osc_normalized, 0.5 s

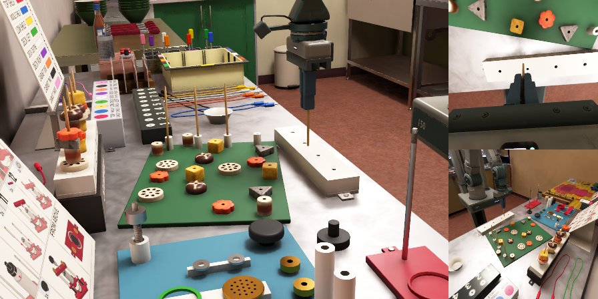R 451 30 151, 0 0 -100, 12 -99 0, 4. Base. Camera 690 975 422, -7 -93 -35, -99 10 -5

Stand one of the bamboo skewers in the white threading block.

[-0.165, 0.366, 0.006, 0.000, 0.000, 0.000, 1.00, 0.000, 0.000, 0.000]
